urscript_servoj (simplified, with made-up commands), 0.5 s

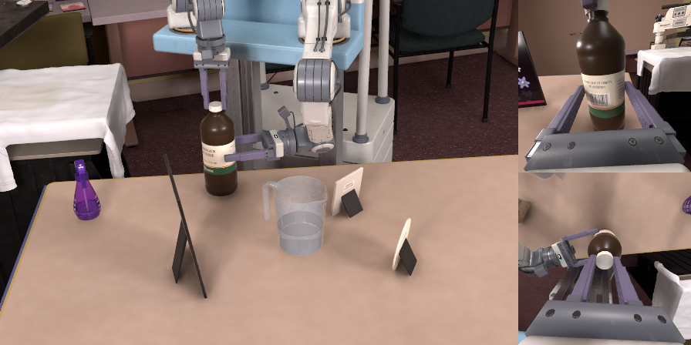R joints -33 22 128 0 30 -159, 557 -4 242, 0 0 -100, 22 -98 0, 32. L joints 13 98 126 104 103 -43, 547 11 112, 53 -85 0, -85 -53 0, 76. Torso joints 746. Camera 2109 732 1025, -80 -33 -50, -35 93 -4
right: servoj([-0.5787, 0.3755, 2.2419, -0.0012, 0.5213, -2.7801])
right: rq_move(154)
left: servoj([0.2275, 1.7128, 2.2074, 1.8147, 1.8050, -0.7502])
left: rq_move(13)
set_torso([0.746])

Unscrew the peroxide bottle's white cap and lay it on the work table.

right: servoj([-0.5784, 0.3633, 2.2383, -0.0006, 0.5371, -2.9499])
right: rq_move(186)
left: servoj([0.2272, 1.7127, 2.2078, 1.8161, 1.8055, -0.7494])
left: rq_move(43)
